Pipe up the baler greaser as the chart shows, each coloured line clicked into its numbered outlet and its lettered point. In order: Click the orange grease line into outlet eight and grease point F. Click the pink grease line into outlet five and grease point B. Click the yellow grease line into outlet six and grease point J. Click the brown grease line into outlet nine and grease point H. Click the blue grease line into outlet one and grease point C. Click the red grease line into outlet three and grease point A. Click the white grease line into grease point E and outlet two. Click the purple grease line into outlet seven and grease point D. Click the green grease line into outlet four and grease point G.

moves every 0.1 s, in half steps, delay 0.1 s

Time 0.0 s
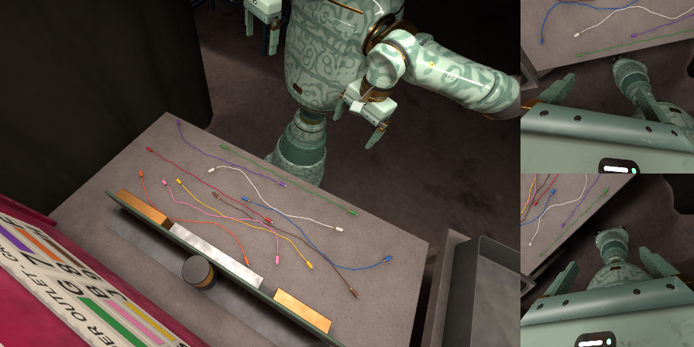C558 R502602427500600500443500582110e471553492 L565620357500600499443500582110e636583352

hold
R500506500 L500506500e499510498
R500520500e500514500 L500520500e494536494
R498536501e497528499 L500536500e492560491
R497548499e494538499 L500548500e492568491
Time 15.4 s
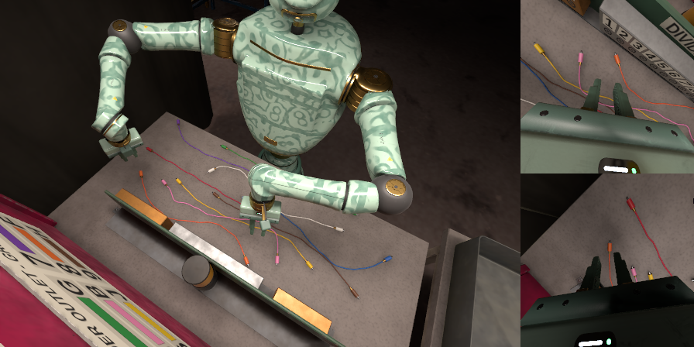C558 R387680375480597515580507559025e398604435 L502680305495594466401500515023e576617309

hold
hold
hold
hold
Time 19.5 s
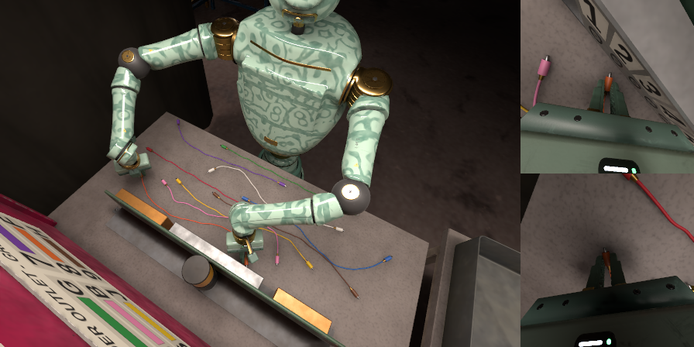C558 R385709375485597519592507537012e400621427 L494708290503594465400500490012e559630314

hold
hold
R500486500 L502498503
R500470500 L504496507
R502456499500492500500 L505492509
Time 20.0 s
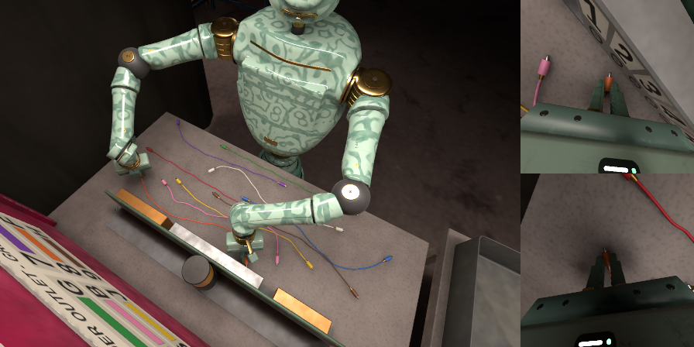C558 R385709375485597519592507537012e400620427 L494708290504594466400500490012e560630314

R504450500500480500500 L506488510
R505452497500472500500 L506484510
R506460494500466500500 L505480509
R509466492502462499500 L503472505500502500500
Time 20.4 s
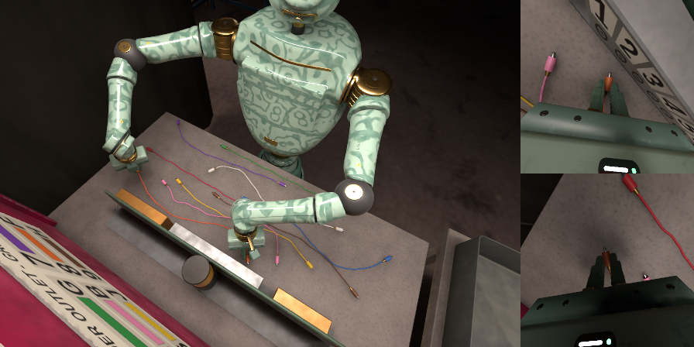C558 R385699375483597517587507549012e399614430 L495706292503594466400500490012e561629313

R513470490502462499500 L504466502500506500500
R518472487502462499500 L501462502500510500500
R520474483500462500500 L499456503500512500500
R522478482500464500500 L494456506502514499500
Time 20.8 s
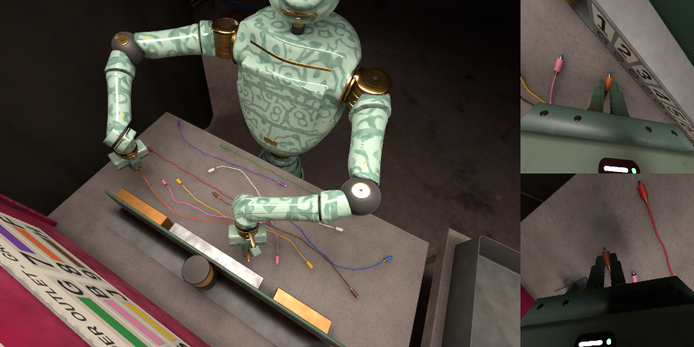C558 R388693372479597513570506571012e399610431 L495699293502594465400500494012e563624311

R522480482502464499500 L489458509502516499500
R525484480502462499500 L479464515500516500500
R527488479500462500500 L470470521500514500500
R527492479500462500500 L464478525500514500500
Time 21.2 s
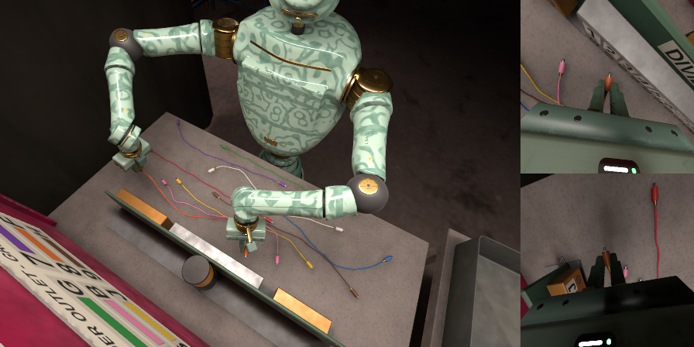C558 R392689368477597507548505587012e399608430 L493691295498594466400500505012e563619310

R526494477502462499500 L463484527500516500500
R528496476502464499500 L461490528501516502500
R528496476500464500500 L461492528501516502500e475506508
R528496476500462500500 L461496528500516500500
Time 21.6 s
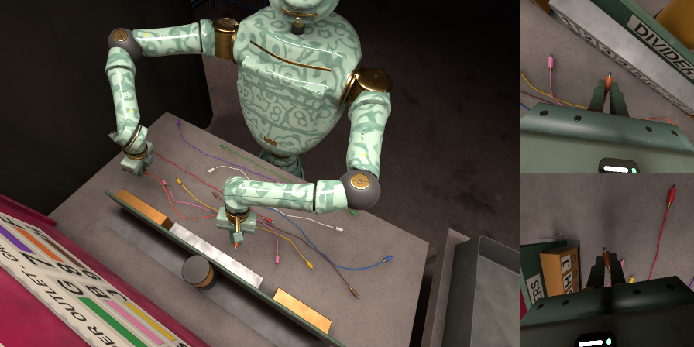C558 R398688363476597502523504597012e399606428 L485687300495594467401500516012e558617312

R527498479500462500500 L461498528500516500500
R527500479500462500500 L461500528498516501500
R528500476502462499500 L461498528498514501500
R528498476502464499500 L461498528500514500500
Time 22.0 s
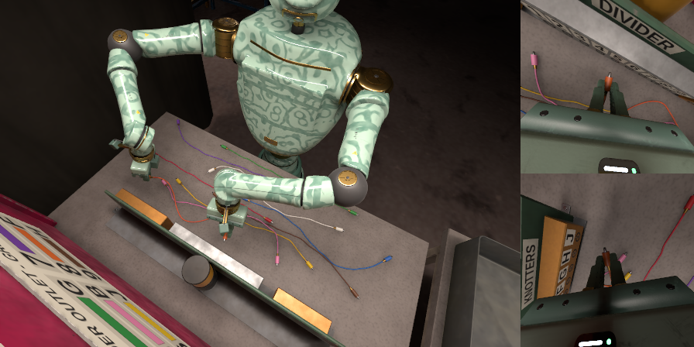C558 R403687358477597495495504600012e400606425 L476687306491594467404500528012e551618314

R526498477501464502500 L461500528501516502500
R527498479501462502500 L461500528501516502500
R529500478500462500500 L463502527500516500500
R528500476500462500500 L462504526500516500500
